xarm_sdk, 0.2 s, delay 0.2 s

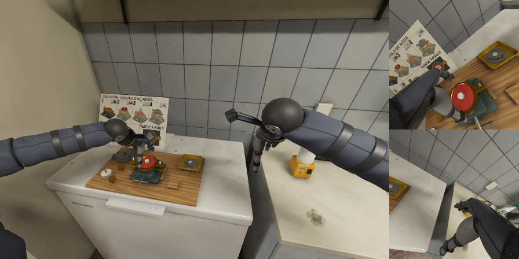R 561 5 222, 0 0 -100, 100 0 0, 96, tips 15 -12 123, 21 106 124, 4 106 125, -13 107 122, -28 104 102. L 514 436 108, 0 0 -100, -97 -23 0, 96, tips 15 9 124, 24 -103 125, 6 -100 126, -10 -40 66, -21 -39 59. Base. Camera 133 36 553, 78 35 -52, 40 -92 0
right.set_servo_cartesian([560.6, 4.8, 221.7, -180.0, 0.0, 90.0])
right.set_gripper_position(850)
right.move_thumb(14.9, -12.0, 123.1)
right.move_index(21.1, 105.6, 124.2)
right.move_middle(3.9, 106.3, 125.3)
right.move_ring(-12.6, 106.7, 121.6)
right.move_little(-28.2, 104.4, 102.2)
left.set_servo_cartesian([514.1, 436.2, 107.6, 179.9, -0.1, -76.6])
left.set_gripper_position(850)
left.move_thumb(15.2, 9.3, 123.9)
left.move_index(23.7, -103.2, 125.2)
left.move_middle(6.5, -100.2, 125.7)
left.move_ring(-9.6, -39.9, 66.1)
left.move_little(-21.2, -39.1, 59.3)
base.move(0.0, 0.0, 0.0)

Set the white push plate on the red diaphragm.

right.set_servo_cartesian([560.5, 5.0, 222.0, -180.0, 0.0, 90.0])
left.set_servo_cartesian([484.9, 491.9, 109.4, 179.9, -0.1, -76.5])
left.set_gripper_position(629)
left.move_thumb(15.3, -4.4, 124.5)
left.move_index(23.8, -89.8, 125.7)
left.move_middle(6.4, -88.5, 125.2)
left.move_ring(-9.9, -39.9, 65.5)
left.move_little(-21.0, -39.2, 59.3)
